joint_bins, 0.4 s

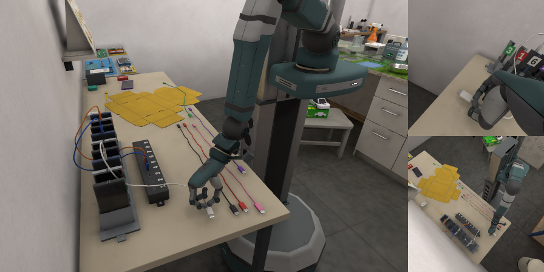R joints 70 57 112 -31 31, 277 -498 26, 33 -1 -94, -7 -100 -1, 0, tips 18 38 106, 19 52 108, 7 44 67. Torso joints 685. Base. Camera 733 -693 556, -79 33 -51, 38 92 0

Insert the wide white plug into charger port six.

120 105 141 115 64 0 128 130 127 128 126 127 128 128 127 128 128 128 128
